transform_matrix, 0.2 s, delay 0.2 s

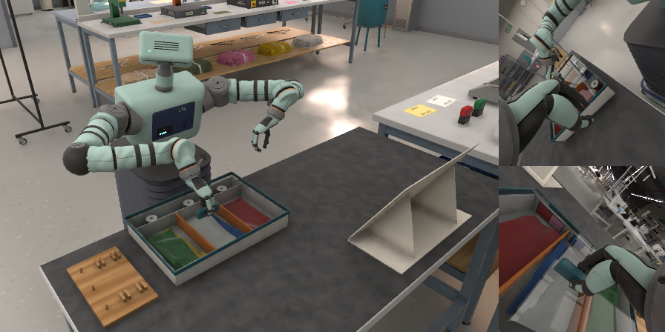R 565 -158 84, 2 6 -100, 100 -7 1, 13, tips 14 26 104, 19 51 106, 4 52 105. L 479 146 169, 0 0 -100, 3 100 0, 17, tips 12 -24 104, 18 -54 105, 3 -55 105. Base. Camera 1462 -756 856, -66 57 -50, 65 76 0
right matrix: 0.068 0.998 0.017 0.565 0.996 -0.069 0.056 -0.158 0.057 0.013 -0.998 0.084; gripper: 0.013; thumb: 0.014 0.026 0.104; index: 0.019 0.051 0.106; middle: 0.004 0.052 0.105
left matrix: -0.999 0.034 0.001 0.479 0.034 0.999 -0.002 0.146 -0.001 -0.002 -1.000 0.169; gripper: 0.017; thumb: 0.012 -0.024 0.104; index: 0.018 -0.054 0.105; middle: 0.003 -0.055 0.105
base: 0.000 0.000 0.000

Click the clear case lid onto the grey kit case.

right matrix: 0.073 0.997 0.018 0.564 0.996 -0.074 0.056 -0.158 0.057 0.013 -0.998 0.081; gripper: 0.000; thumb: 0.017 0.043 0.099; index: 0.017 0.039 0.101; middle: 0.004 0.048 0.104
left matrix: -0.999 0.034 0.000 0.479 0.034 0.999 -0.002 0.146 0.000 -0.002 -1.000 0.169; thumb: 0.012 -0.025 0.104
